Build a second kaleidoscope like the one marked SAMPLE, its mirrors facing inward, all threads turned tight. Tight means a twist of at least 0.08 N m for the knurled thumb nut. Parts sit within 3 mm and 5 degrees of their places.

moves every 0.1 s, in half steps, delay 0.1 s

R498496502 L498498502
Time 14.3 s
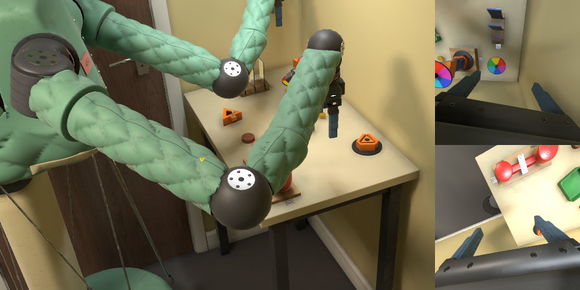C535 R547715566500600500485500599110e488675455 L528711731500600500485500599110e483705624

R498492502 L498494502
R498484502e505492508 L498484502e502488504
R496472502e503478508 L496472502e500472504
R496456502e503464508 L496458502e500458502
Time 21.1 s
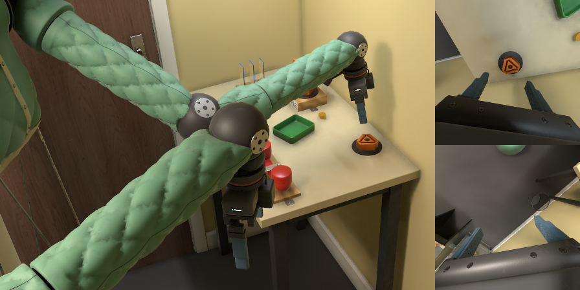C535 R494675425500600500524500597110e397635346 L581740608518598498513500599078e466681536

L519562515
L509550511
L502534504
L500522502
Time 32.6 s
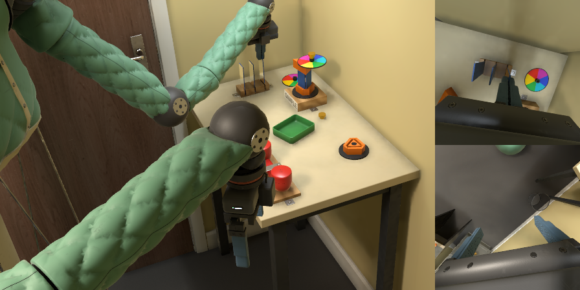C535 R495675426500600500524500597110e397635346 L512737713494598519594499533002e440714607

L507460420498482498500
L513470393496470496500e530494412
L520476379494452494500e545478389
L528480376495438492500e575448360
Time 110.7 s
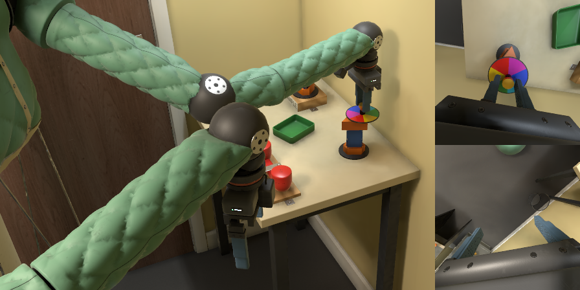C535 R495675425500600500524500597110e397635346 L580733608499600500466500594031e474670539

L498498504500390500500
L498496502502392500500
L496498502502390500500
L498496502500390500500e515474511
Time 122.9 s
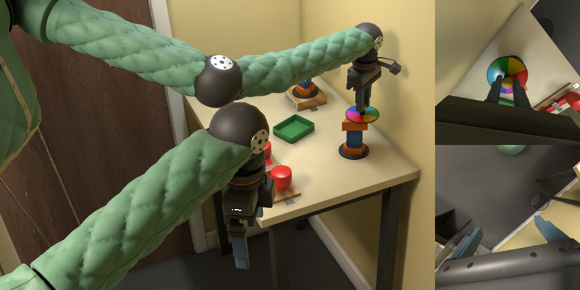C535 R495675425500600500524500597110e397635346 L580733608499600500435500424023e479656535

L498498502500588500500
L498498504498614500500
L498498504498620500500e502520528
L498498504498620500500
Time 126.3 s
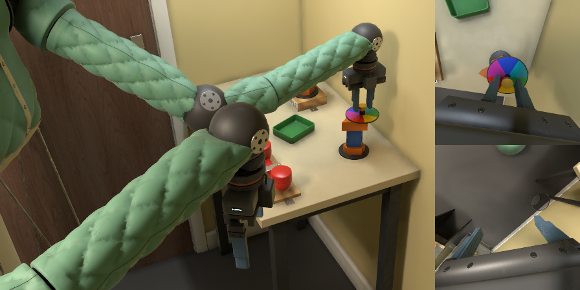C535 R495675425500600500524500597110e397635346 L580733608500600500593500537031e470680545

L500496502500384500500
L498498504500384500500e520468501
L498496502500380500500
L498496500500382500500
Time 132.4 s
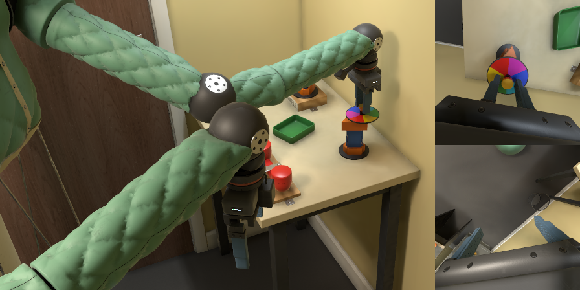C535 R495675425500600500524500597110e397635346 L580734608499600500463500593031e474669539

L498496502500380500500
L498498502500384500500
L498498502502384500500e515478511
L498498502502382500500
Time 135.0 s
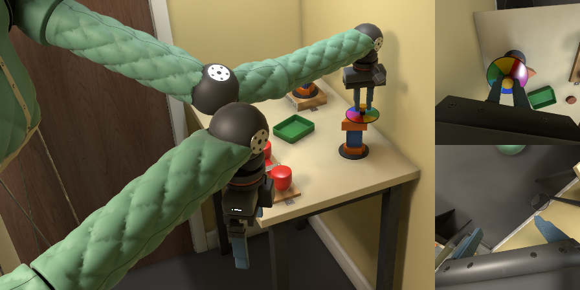C535 R495675425500600500524500597110e397635346 L580734608499600500400499504022e477663537

L498506502500582500500
L496504502498582500500
L496504502498582500500
L496504502498582500500
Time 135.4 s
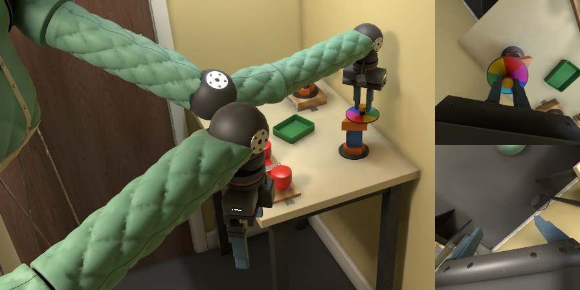C535 R495675425500600500524500597110e397635346 L580734608499600500418499557022e475667538

L496506502498584500500
L496506504500580500500
L496506504500574500500
L496506502500568500500
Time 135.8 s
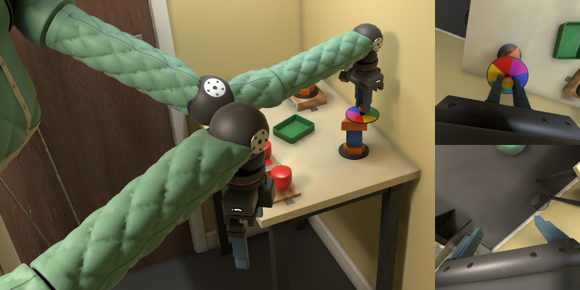C535 R494675425500600500524500597110e397635346 L580734608500600500462499593022e473672540

L498504502500554500500
L496506502500542502500
L496506504500534502500
L496506504500532500500
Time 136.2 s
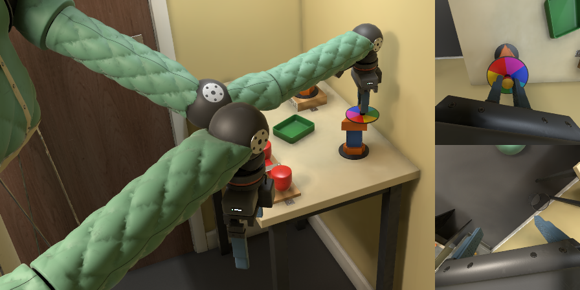C535 R495675425500600500524500597110e397635346 L580734608499600500497500600022e472675542

L496504502500532500500
L496504502500530500500
L498506504500530500500
L498506504500530500500
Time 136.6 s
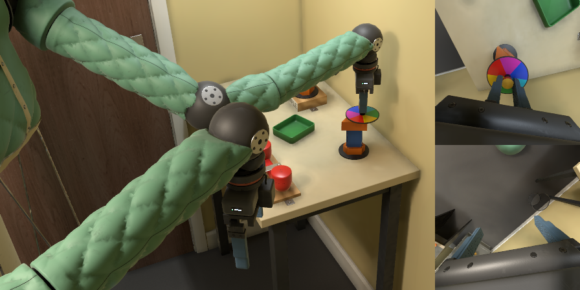C535 R495675425500600500524500597110e397635346 L580734608500600500519500598022e471677543

L496504504500532500500
L496504504500530500500
L498506504500530500500
L498504502500530500500
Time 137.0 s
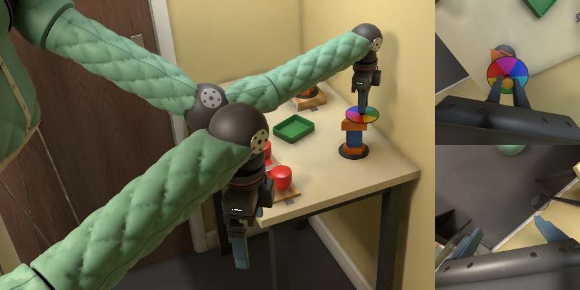C535 R495675425500600500524500597110e397635346 L580734608500600500540500592022e470679545

L496504504500532500500
L496506504502532500500
L496506502500530500500
L496504502500530500500
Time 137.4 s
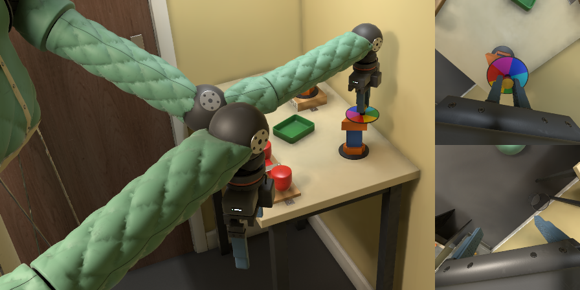C535 R495675425500600500524500597110e397635346 L580734608500600500559500581022e470681546

L496504504500530500500
L498506504502532500500
L498506504502532500500
L496504504500532500500
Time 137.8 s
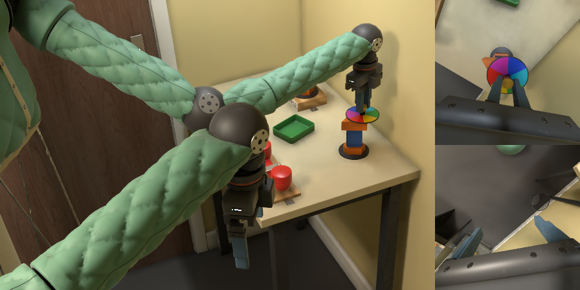C535 R495675425500600500524500597110e397635346 L580734608500600500575500566022e469683548

L496504504500528500500
L496506504500520500500
L496506504500512500500
L498498502500498500500
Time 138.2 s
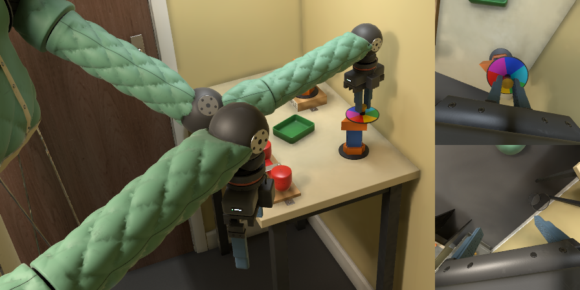C535 R495675425500600500524500597110e397635346 L580734608500600500585500553022e468685549

hold
hold
hold
hold
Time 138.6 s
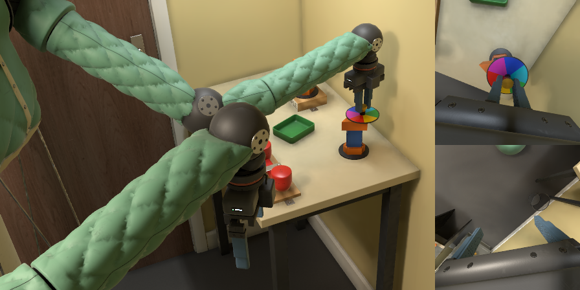C535 R495675425500600500524500597110e397635346 L580734608500600500584500554022e468685549

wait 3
L498498504500498500500
L498498504500496500500
L498498504500496500500
L500498502500496500500
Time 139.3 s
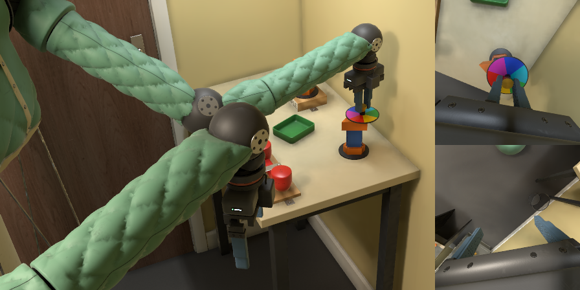C535 R495675425500600500524500597110e397635346 L580734608500600500583500555022e468685549

hold
hold
hold
L498498504500500500518
hold
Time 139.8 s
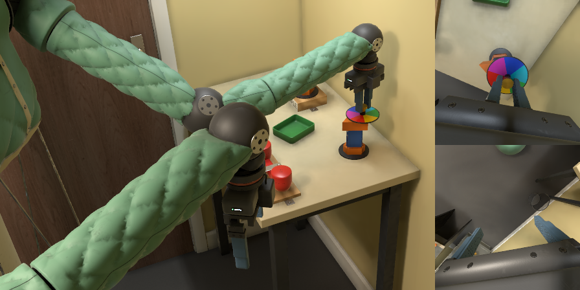C535 R495675425500600500524500597110e397635346 L580734608500600500582500557022e468684549

hold
L498498502
hold
hold
L498484502
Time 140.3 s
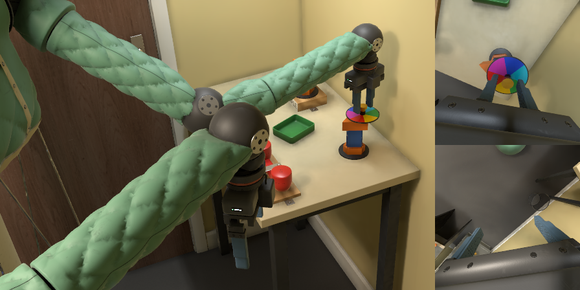C535 R495675425500600500524500597110e397635346 L580734608500600500582500557040e468684549

L496470502
L494452502
L486442499
L462440492
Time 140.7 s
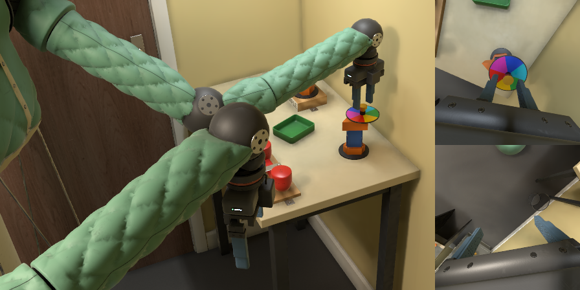C535 R495675425500600500524500597110e397635346 L580729608500600500582500557040e468683548

L433448480498500500520e477510452
L412464472e462522437
L404470470500500500500e454528437
L408482472e453530447
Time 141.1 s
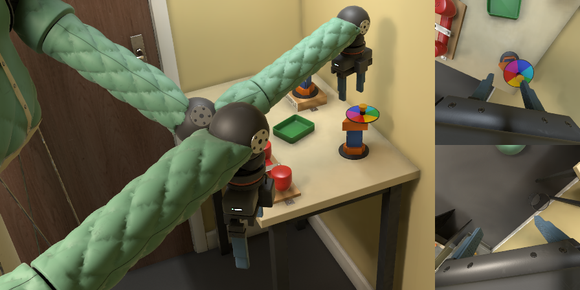C535 R495675425500600500524500597110e397635346 L569719604501600499582500557060e463686537

L419488477e459524457
L435494482
L449494487
L462496492
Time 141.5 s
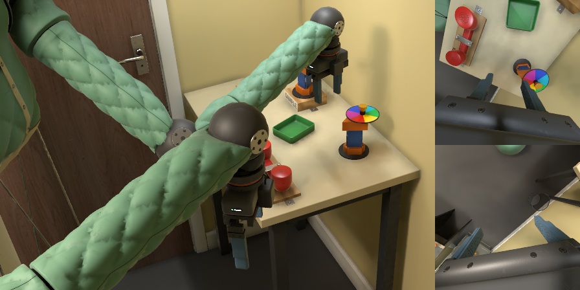C535 R494675425500600500524500597110e397635346 L552716599501600500582499557060e453692527

L476496496
hold
hold
hold
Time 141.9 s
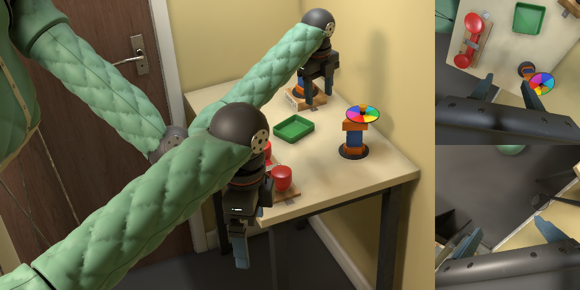C535 R495675425500600500524500597110e397635346 L547715597500600500582500557060e450694524

hold
hold
hold
hold
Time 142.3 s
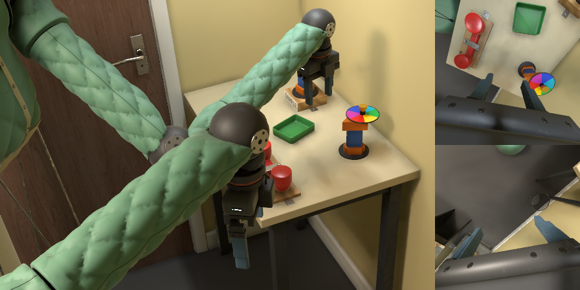C535 R495675425500600500524500597110e397635346 L547715597500600500582500557060e450694524

hold
hold
hold
hold
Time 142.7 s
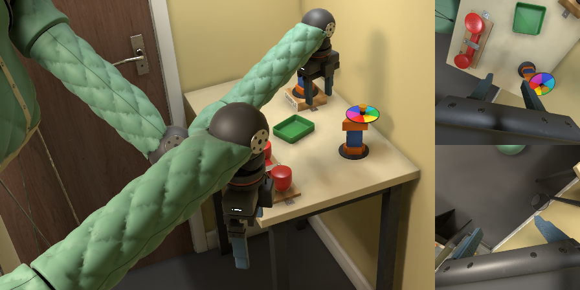C535 R495675425500600500524500597110e397635346 L547715597500600500582500557060e450694524

done
